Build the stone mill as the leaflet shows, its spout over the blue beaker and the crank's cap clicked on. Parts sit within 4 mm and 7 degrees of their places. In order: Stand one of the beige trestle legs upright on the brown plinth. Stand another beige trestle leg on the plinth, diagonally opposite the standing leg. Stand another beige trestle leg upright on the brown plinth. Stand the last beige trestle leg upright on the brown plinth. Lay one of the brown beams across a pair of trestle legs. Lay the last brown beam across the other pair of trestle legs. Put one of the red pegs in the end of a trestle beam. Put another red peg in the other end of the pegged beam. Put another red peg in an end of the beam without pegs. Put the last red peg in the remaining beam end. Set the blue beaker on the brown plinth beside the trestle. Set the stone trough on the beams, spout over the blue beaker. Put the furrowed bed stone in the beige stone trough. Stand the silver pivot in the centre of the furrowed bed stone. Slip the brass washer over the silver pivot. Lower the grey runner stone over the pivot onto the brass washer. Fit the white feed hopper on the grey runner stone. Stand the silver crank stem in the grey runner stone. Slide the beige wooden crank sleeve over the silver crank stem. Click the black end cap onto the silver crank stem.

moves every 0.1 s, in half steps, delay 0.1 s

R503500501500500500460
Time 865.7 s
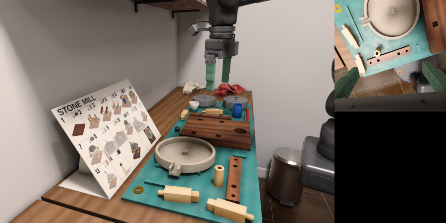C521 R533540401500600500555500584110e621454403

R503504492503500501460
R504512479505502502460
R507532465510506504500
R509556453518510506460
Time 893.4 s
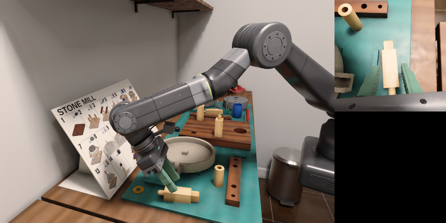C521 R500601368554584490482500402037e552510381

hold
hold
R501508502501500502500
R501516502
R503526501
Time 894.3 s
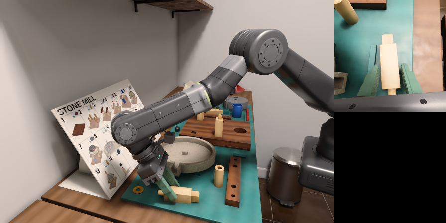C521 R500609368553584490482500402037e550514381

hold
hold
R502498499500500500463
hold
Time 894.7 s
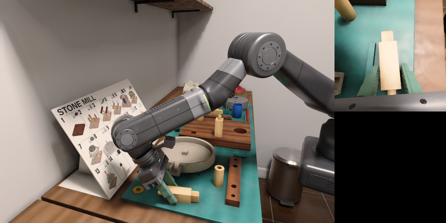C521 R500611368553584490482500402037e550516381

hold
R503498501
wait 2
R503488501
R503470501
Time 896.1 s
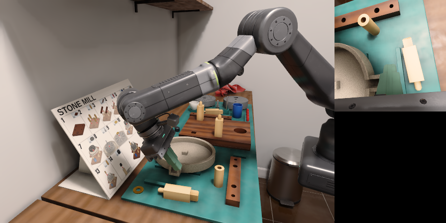C521 R503595381551586503464525410000e556502384

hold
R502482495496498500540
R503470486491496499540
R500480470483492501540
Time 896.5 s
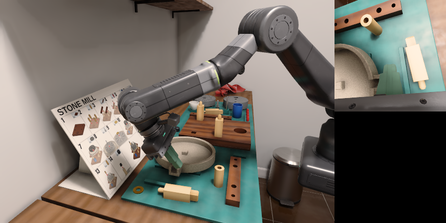C521 R503594381551586502464524410000e556502385

R498504453476490499540
R498526453473488498540
R499540461474488500523
R502540478481492501500
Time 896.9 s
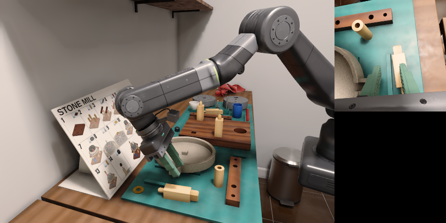C521 R503595371552585491472508404044e555505383

R502532490489496500500
R501516497494498500500
hold
R503498501
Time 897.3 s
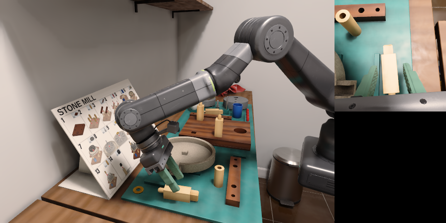C521 R502601369553584487475500403044e553507383

hold
R503500501
R502506504
R502516506
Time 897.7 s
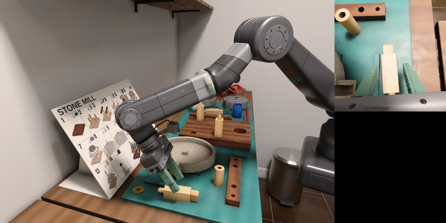C521 R502602369552584486475500403044e553507383

R502520504
R503522501
R503520501
R503518501
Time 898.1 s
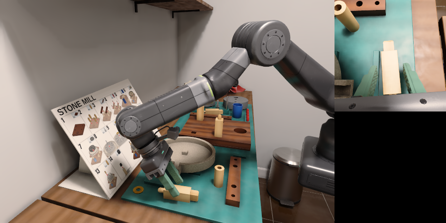C521 R502606370553584486475500403044e552509383

R503510501
hold
hold
R502498499500500500460
R502498499500500500460
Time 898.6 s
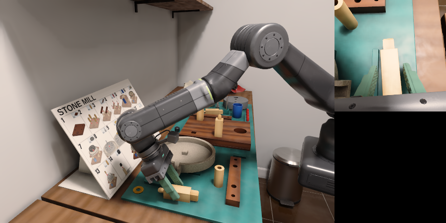C521 R502608370553584486475500403044e551511383

R503498501500500500460
hold
R503498501500500500464
hold
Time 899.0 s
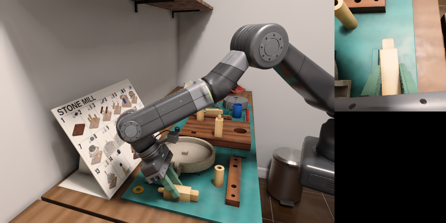C521 R502609370553584487475500403029e551511383

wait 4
R502480499
R503462501502500499500
R505450511509506501500
R507446521518512501500
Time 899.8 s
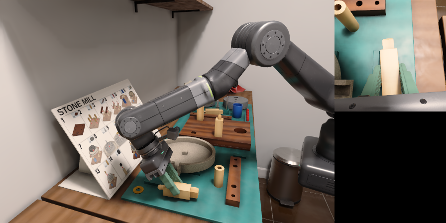C521 R502604370553584487475501403029e553507383

R511450537524516501500
R516460548528520499500
R516472554530522500500
R516480554532520500500
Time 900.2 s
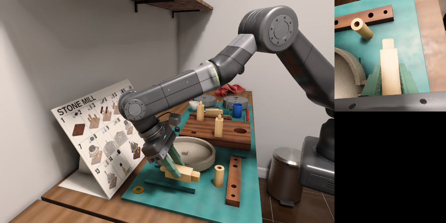C521 R504595377551586495464516408029e556501385

R516486554530520500500
R515488552531520502500
R516490550532520504500
R516492548530520505500
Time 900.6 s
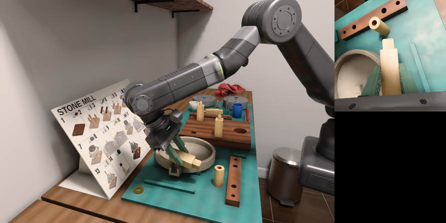C521 R507592389551586507450536421029e559497388

R514492548531520507500
R514492548531520507500
R515492546531520507500
R513492547531518507500
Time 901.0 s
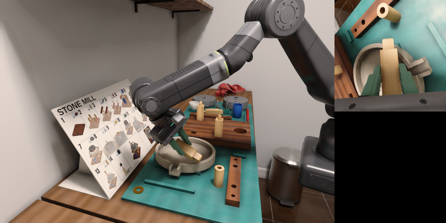C521 R510591399549585519437550440029e561494389

R513492547532518508500
R515492546531518511500
R515490546531518511500
R512490545531516511500
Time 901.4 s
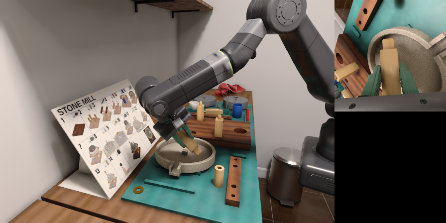C521 R512589410547582533425557465029e563491391

R512492545531516511500
R512492545531516513500
R513490547530516516500
R515490546530514516500
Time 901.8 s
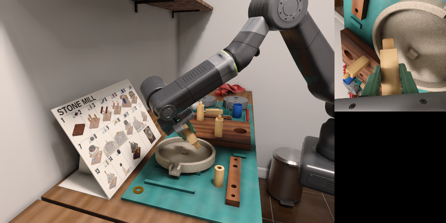C521 R514588420545577546417555488029e564489393

R516490548530514516500
R514490548529514518500
R512490549530512520500
R514490548530512520500
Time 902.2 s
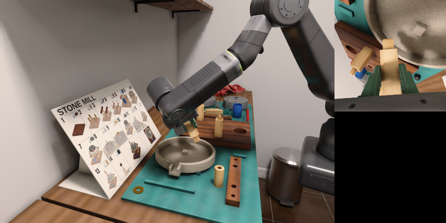C521 R517586429541572556411546506029e565487394

R514490550528510521500
R513490553528510521500
R515492557527510523500
R515496557525508524500
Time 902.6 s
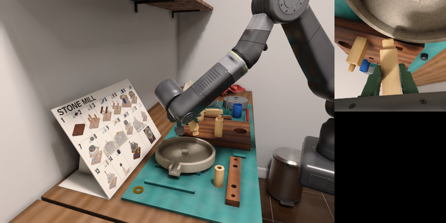C521 R519584442535563569406526524029e567485398

R516504558525506524500
R516512554523506523500
R512520538516504517500
R506524519509502511500
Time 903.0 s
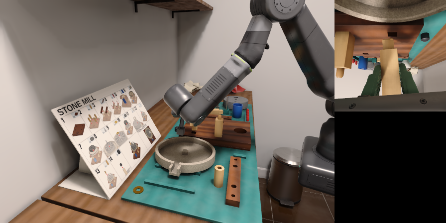C521 R522585452529557577405506531029e567485402

R505516507
R503504503503500501500
hold
hold
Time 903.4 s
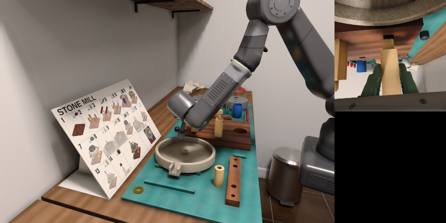C521 R523589455527555579405500532029e565487403

R503502501
R502506504501500502500
R502510504
R503512501
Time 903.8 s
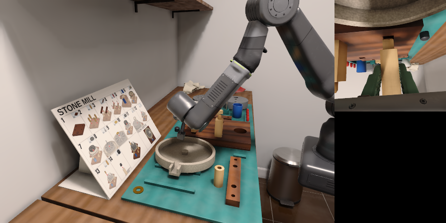C521 R522590456527554580405499532029e564488403

R503516501
R503518501
R503520501
R503520501
